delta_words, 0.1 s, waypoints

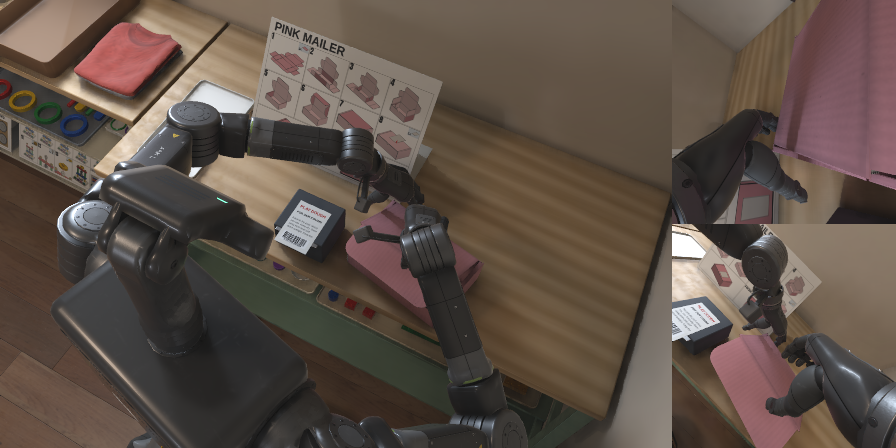R 148 985 585, -4 100 9, 20 -8 98, 67, tips 15 6 124, 21 88 125, 4 88 125, -12 89 122, -27 90 109. L 130 1117 753, -12 99 12, -99 -12 1, 96, tips 15 13 123, 21 -104 124, 4 -106 126, -13 -107 122, -28 -104 102. Base. Camera 1924, 1 84 54, 100 -1 0

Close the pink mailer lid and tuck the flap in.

R right 0 close 1t500500500i500499500m500500500r500500500l500501500 L left 2 near 2 tipaway 0t500499500i501503501m500500500r500501500l500500500 B500500500
